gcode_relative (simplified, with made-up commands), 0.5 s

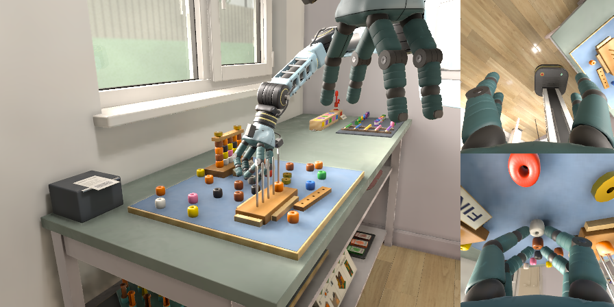R 449 -313 45, 41 23 -88, -49 87 0, 18, tips 19 -18 130, 19 17 131, -19 13 129, -19 -13 129. L 446 185 289, 0 0 -100, 0 -100 0, 112, tips 19 66 131, 19 -66 131, -19 -66 131, -19 66 131. Base. Camera 684 526 337, -21 -94 -26, -97 23 -4

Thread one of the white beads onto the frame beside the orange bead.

T1 G91 G1 X-1.7 Y24.8 Z47.2 A0.0 B0.0 C2.6 S3.3
T1 M100 (thumb) 0.0 1.6 0.0
T1 M100 (index) 0.0 -1.2 -0.3
